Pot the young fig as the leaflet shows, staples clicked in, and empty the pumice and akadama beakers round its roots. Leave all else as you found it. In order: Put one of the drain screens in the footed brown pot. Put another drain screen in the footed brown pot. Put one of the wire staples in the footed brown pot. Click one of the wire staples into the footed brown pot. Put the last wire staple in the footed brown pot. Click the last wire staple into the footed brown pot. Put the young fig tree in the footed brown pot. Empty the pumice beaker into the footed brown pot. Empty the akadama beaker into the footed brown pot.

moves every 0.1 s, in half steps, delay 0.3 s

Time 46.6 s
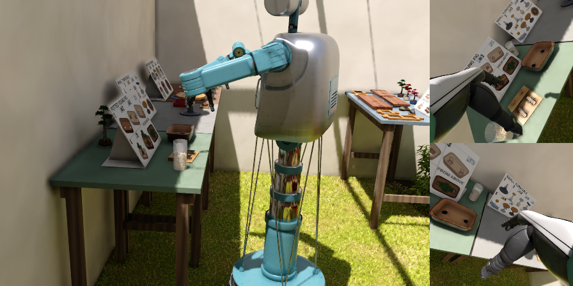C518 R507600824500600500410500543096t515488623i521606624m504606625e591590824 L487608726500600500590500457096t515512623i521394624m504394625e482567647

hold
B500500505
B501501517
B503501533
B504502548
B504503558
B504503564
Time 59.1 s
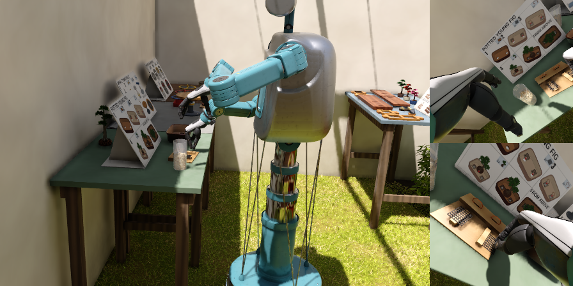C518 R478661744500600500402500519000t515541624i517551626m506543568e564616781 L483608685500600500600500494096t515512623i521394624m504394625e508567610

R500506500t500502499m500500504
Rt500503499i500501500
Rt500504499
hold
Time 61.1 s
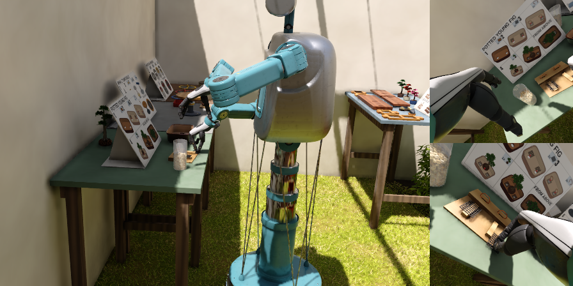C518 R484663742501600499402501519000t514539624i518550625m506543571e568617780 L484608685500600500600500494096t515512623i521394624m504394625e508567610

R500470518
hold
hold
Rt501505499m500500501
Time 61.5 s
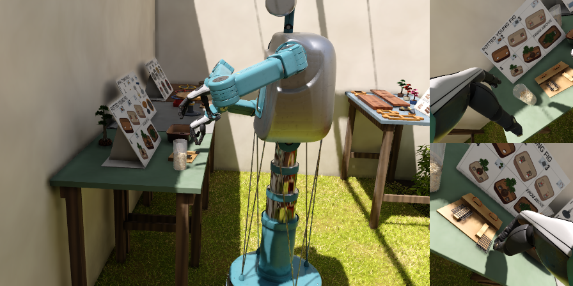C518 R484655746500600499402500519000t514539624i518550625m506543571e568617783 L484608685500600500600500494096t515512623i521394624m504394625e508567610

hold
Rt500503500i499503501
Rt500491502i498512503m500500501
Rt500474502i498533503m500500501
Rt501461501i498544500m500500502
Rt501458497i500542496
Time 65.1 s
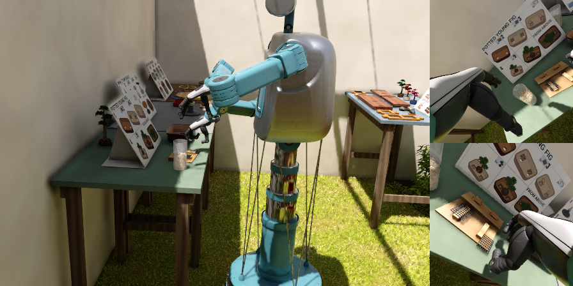C518 R484658745500600500402500521027t516518607i516576608m506544575e568617783 L483608685500600500600500494096t515512623i521394624m504394625e508567610

R499526494
R498518496
R500516500
R500514500
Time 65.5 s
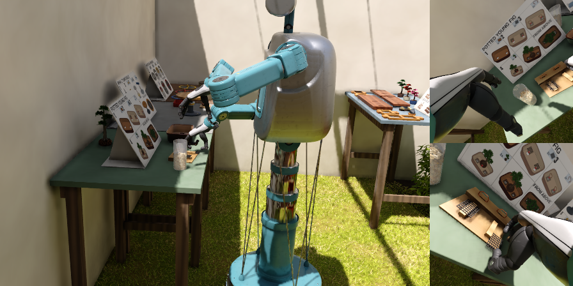C518 R483666743500600500403500523027t516518607i516576608m506544575e567617780 L483608685500600500600500494096t515512623i521394624m504394625e508567610

hold
R500504500
hold
hold
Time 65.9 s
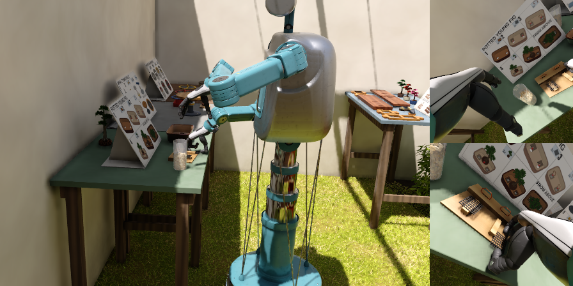C518 R483669743500600500403500523027t516518607i516576607m506544575e568617779 L484608685500600500600500494096t515512623i521394624m504394625e508567610

Ri500500501
hold
hold
Rt500501500i500499501
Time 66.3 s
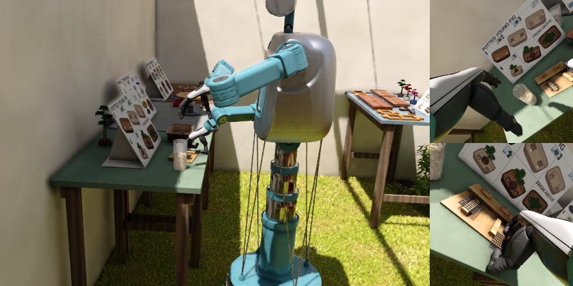C518 R483669743499600500403499523027t516518607i516576607m506544575e568617779 L484608685500600500600500494096t515512623i521394624m504394625e508567610

Rt501505500i501495501
hold
Ri501495500
Ri500495500
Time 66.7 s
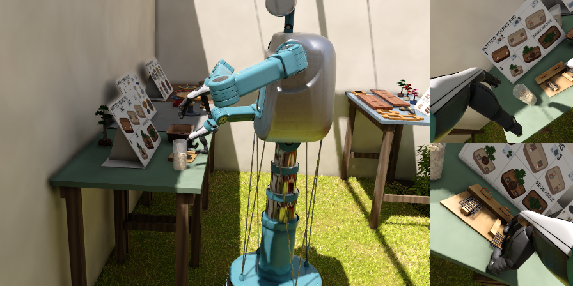C518 R483669743499600500403499523026t516518607i516576607m506544575e568617779 L484608685500600500600500494096t515512623i521394624m504394625e508567610

Rt500501500i500495500
Rt499496500i500496501
Rt500500499i500499500
Rt500503499i500498499m500500497
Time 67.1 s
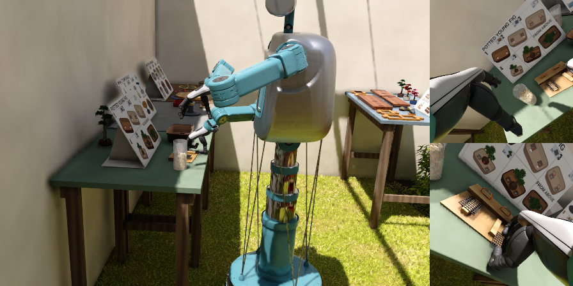C518 R483669742499600500403499523019t517523607i517570607m506544575e568618779 L484608685500600500600500494096t515512623i521394624m504394625e508567610

Rt500505499i500498499
Rm500500497
Rm500500497
Rm500500497
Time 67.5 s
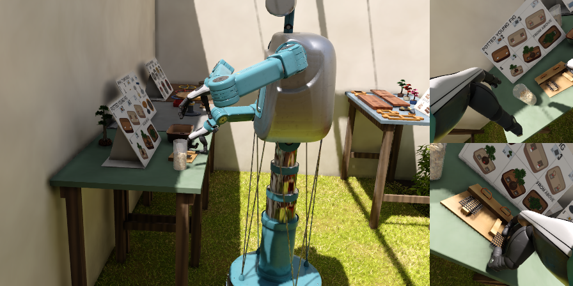C518 R483669742500600500403500523019t517522607i517569607m506544573e568618779 L484608685500600500600500494096t515512623i521394624m504394625e508567610

Rm500500497
hold
Rm500500497
R501500502
R501494502
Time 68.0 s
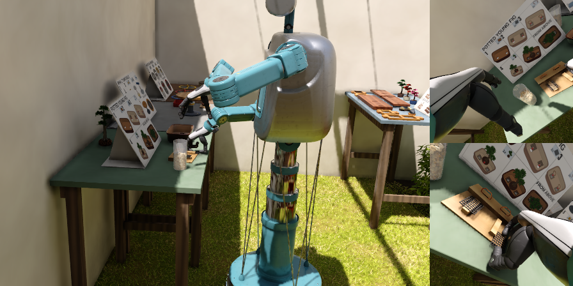C518 R483669742500600500403500523019t517522607i517569607m506544569e568618779 L484608685500600500600500494096t515512623i521394624m504394625e508567610

R500486500m500501498
R500480500
R498476501
R498474501
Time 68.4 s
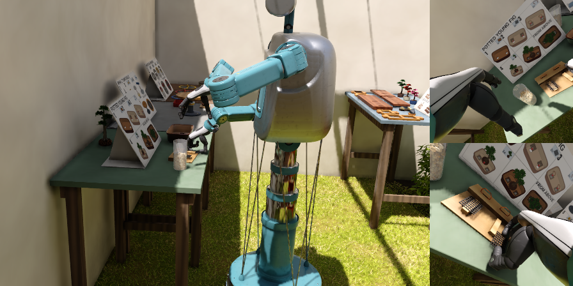C518 R483668743500600500403500523019t517523607i517569608m506544566e568618779 L483608685500600500600500494096t515512623i521394624m504394625e508567610

R499470498
R500468500
R493466490e480496505
R475466468500496500500e448490503
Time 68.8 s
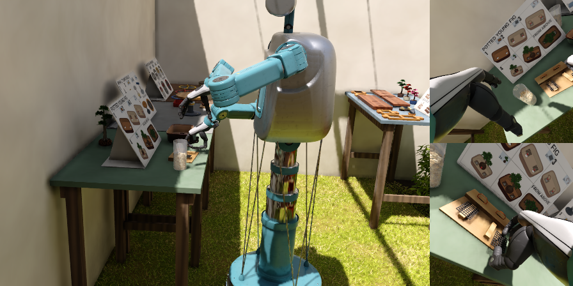C518 R483662743500600500403500523019t517523607i517570608m506545565e567617779 L483608685500600500600500494096t515512623i521394624m504394625e508567610

R467472460500494500500e437486499
R479484475e462490499
hold
hold
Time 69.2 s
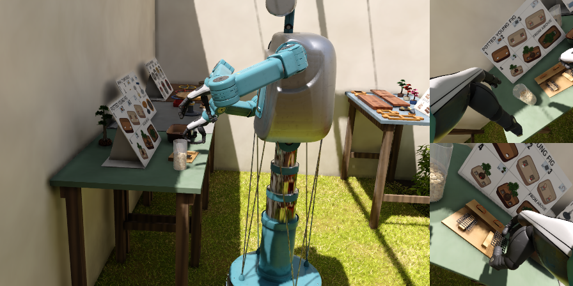C518 R479655738499600500402499521019t517523607i517570608m506545565e562616780 L484608685500600500600500494096t515512623i521394624m504394625e508567610

hold
hold
hold
hold
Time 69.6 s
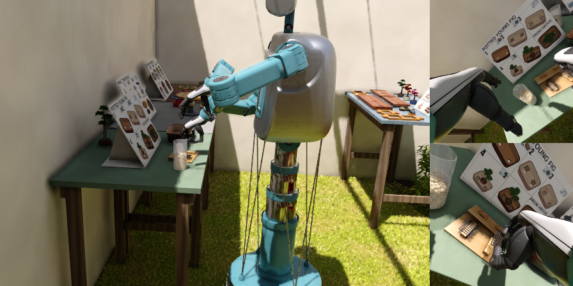C518 R478654736500600500402500520019t517523607i517570608m506545565e557615780 L484608685500600500600500494096t515512623i521394624m504394625e508567610

R500518500
R496538497
R497544495
R498540496
R499532498
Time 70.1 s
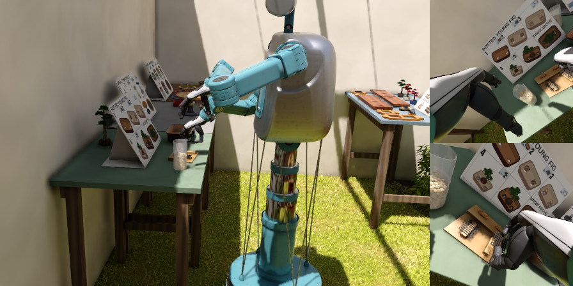C518 R478655736500600500402500520019t517523607i517570608m506545565e558615780 L484608685500600500600500494096t515512623i521394624m504394625e508567610

R500522500t500502499
R500510500t500501500i500499500
Rt500499500i500501500
Rt500498500i500502500
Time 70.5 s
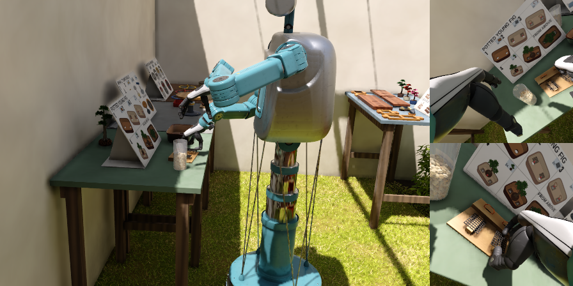C518 R477664736500600500402500520019t517523607i517570608m506545565e558616778 L484608685500600500600500494096t515512623i521394624m504394625e508567610

R500500500t500497500i500503500
Rt499495500i499506500m500499504
Rm500499506
Rm500500506
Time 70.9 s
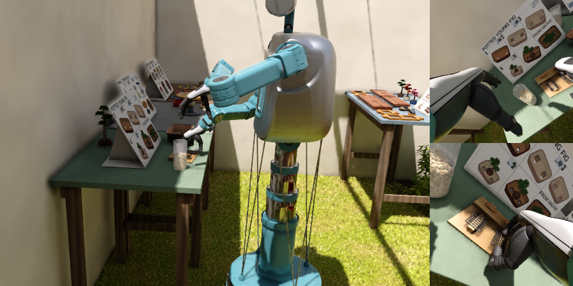C518 R477665736500600500402500520020t517522607i517570608m506545565e559616778 L483608685500600500600500494096t515512623i521394624m504394625e508567610

Rm500500505
Rm500500504
R500498500
R501482502
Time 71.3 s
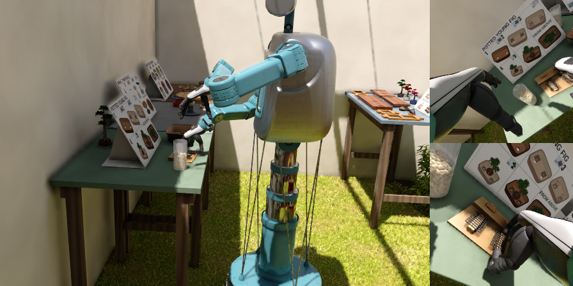C518 R477665736500600500402500520027t516517607i516576608m506544570e559616778 L483608685500600500600500494096t515512623i521394624m504394625e508567610

R501462502
R503454501
R502454504
R502454504
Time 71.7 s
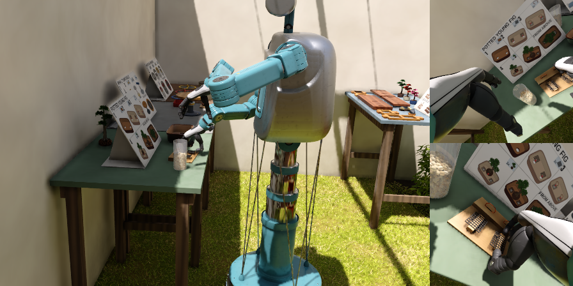C518 R477664736500600500402500520028t516517607i516576608m506544574e559616778 L483608685500600500600500494096t515512623i521394624m504394625e508567610

R502458504
R501474502
hold
hold
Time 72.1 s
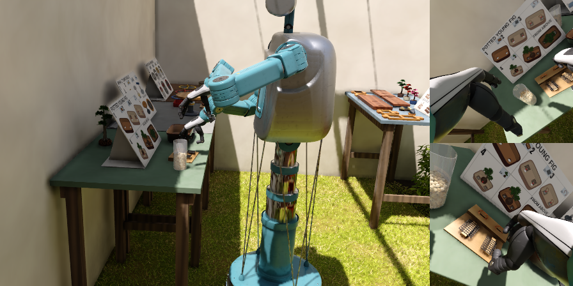C518 R478654736499600500402499520028t516517607i516576608m506544574e558615779 L483608685500600500600500494096t515512623i521394624m504394625e508567610

hold
Rt501500501i500501502
Rt502496508i499507510
Rt502486515i498518516
Rt498476515i499523513
Rt499476508i501517506
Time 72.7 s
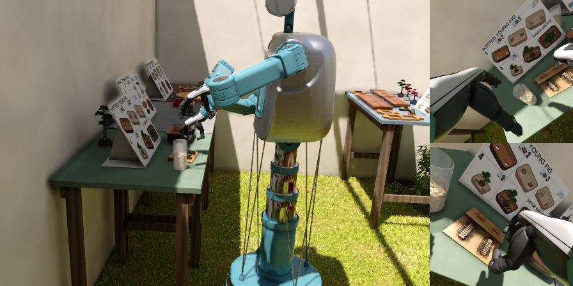C518 R478650737500600500402500520028t516517607i516576608m506544574e557615779 L483608685500600500600500494096t515512623i521394624m504394625e508567610

Rt499485502
Rt500494500i501505500
Rt499497499
Rt499498500
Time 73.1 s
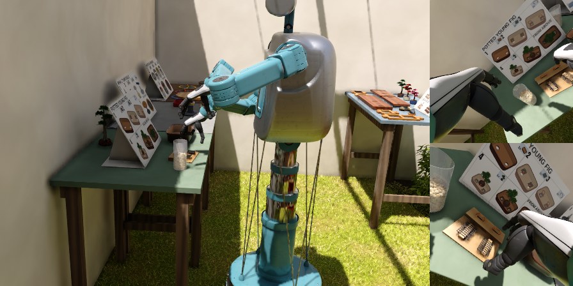C518 R478650736500600500402500520062t516495624i514600624m506544574e557615779 L483608685500600500600500494096t515512623i521394624m504394625e508567610

Ri500501500
R500488500500492500500t500507502i500490502
R500458500500474500500t500512502i500484502e483488533
R497436499500458500500t500514501i500484501
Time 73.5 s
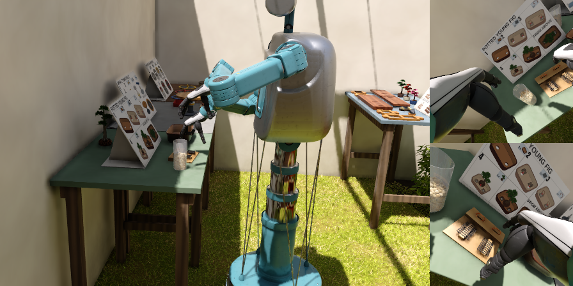C518 R478650736500600500402500520072t515488623i515605624m506544574e557615779 L483608685500600500600500494096t515512623i521394624m504394625e508567610

R498434501500452500500t500510500i500489500
R496442502500452500500i500490500
R494452501500452500500i500489500
R494462501498452501500t500503499i500496500
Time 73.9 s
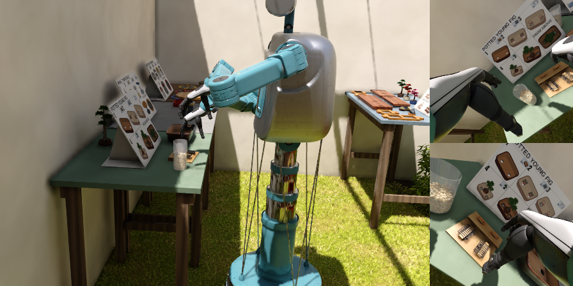C518 R478643736499600500400499503055t515497625i516591626m506544574e554613785 L484608685500600500600500494096t515512623i521394624m504394625e508567610

R494474501498454501500t500509500i500496500
R492484502500454500500t500511500
R492494502499452498500t500509500
R491502500497452499500t500499499i500496499
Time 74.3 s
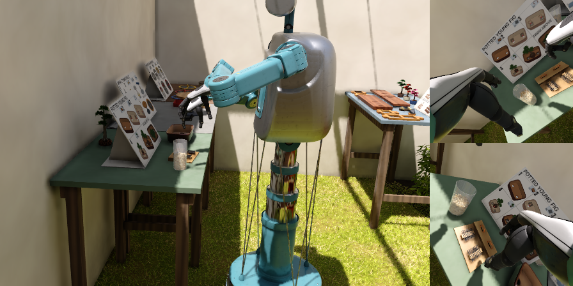C518 R477632736499600500406499467042t515504625i516579626m506544574e548608794 L483608685500600500600500494096t515512623i521394624m504394625e509567610

R493512499498454501500t500502499i500493499m500500498
R494524501498454501500t500502500i499500500m500500501
R494534501500452500500i500499500m500500501
R492542502500452500500t500502500i500504500
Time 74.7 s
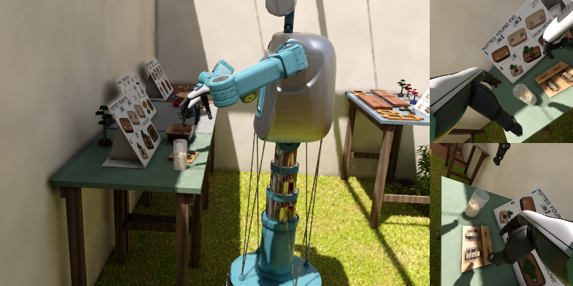C518 R475630737499600499423499436031t515514625i516577626m506544574e544602801 L483608685500600500600500494096t515512623i521394624m504394625e509567610

R496552500498452501500i500502500
R496560500498452501500
R498570501501452502500
R498562501501460502500
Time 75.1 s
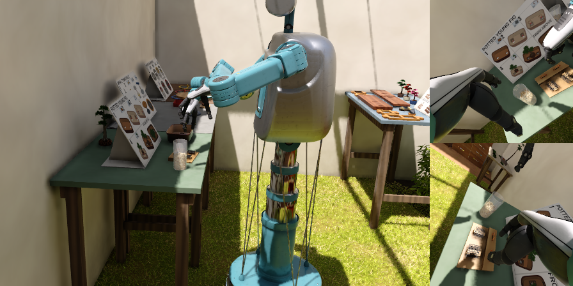C518 R474637737499600499450498413029t515516625i515575625m506544574e540599802 L484608685500600500600500494096t515512623i521394624m504394625e508567610

R498534501500478500500
R500510500
hold
hold
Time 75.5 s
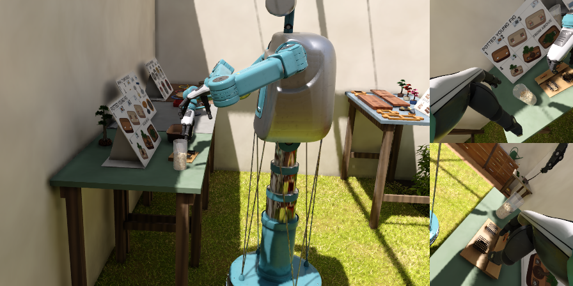C518 R473651737499600498482498402029t515516624i515577625m506544574e536598798 L483608685500600500600500494096t515512623i521394624m504394625e508567610

hold
hold
hold
R507514496
R515528495
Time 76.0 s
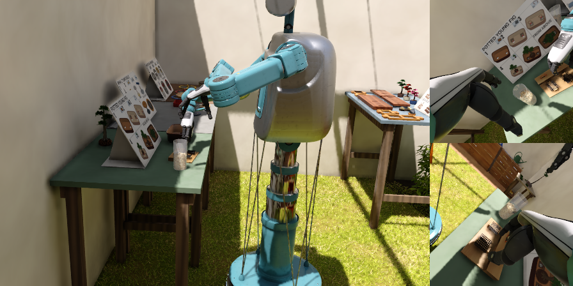C518 R473652737500600498485498401029t515516624i515577625m506544574e535598797 L483608685500600500600500494096t515512623i521394624m504394625e508567610

R517534494
R515530495
R511526495
R505518497
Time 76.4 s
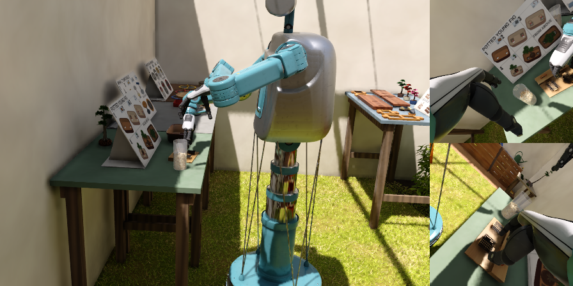C518 R475656736500600498485498401029t515516624i515577625m506544574e536599797 L483608685500600500600500494096t515512623i521394624m504394625e508567610

R502516499
R500514500
R500508500
hold
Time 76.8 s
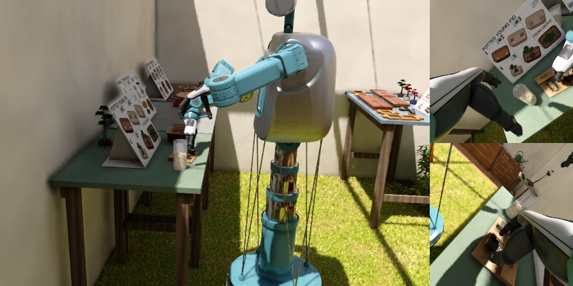C518 R477661735500600498485498401029t515516624i515577625m506544574e538601796 L483608685500600500600500494096t515512623i521394624m504394625e508567610

hold
Rt500505500i500495500
Rt500501500i500499500m500500499
Rt500502500i500499500m500499500
Ri500499500
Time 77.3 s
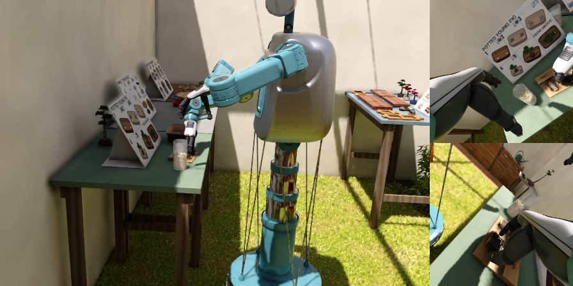C518 R477662735500600498485498401029t515516624i515577625m506544574e538602795 L483608685500600500600500494096t515512623i521394624m504394625e508567610

Rm500500499
Ri500499500m500501500
Rt500501500i500499500m500500499
Rt500502500i500499500m500500501
Rt500501500
Ri500499500m500500499
Rt500504500i500497500m500500501
Rt500501500i500499500m500500499
Rt500501500i500499500m500500501
Rt500501500i500499500
Rm500500499
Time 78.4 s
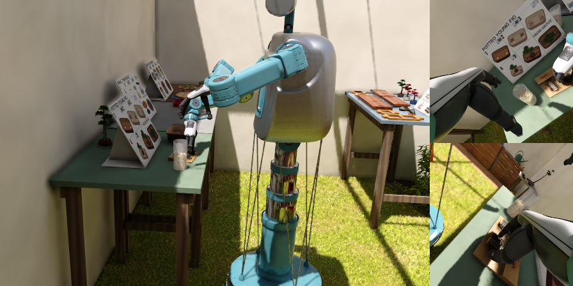C518 R477662735500600498485498401021t516521624i515572625m506543574e538602795 L483608685500600500600500494096t515512623i521394624m504394625e508567610

hold
hold
R500502500i500499500
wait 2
Ri500498500
R500490500
R500474500
